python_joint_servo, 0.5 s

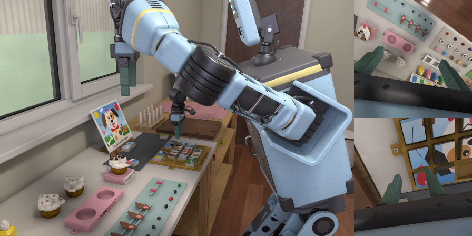R joints 71 84 -67 113 83 -79 45, 364 -457 51, -6 2 -100, 29 96 0, 46. L joints 138 32 -82 78 109 -115 52, 504 202 437, 0 0 -100, 0 100 0, 110. Torso joints 453. Base. Camera 365 1017 605, 1 -95 -30, -100 -1 2
right.servo_j([1.247, 1.471, -1.172, 1.976, 1.440, -1.376, 0.793])
right.gripper.move(0.046)
left.servo_j([2.401, 0.550, -1.428, 1.354, 1.904, -2.016, 0.910])
left.gripper.move(0.110)
torso.move(0.453)
base.move(0.000, 0.000, 0.000)

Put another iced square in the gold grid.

right.servo_j([1.399, 1.299, -1.231, 1.496, 1.462, -1.444, 0.463])
left.servo_j([2.397, 0.552, -1.430, 1.357, 1.904, -2.013, 0.910])
torso.move(0.454)
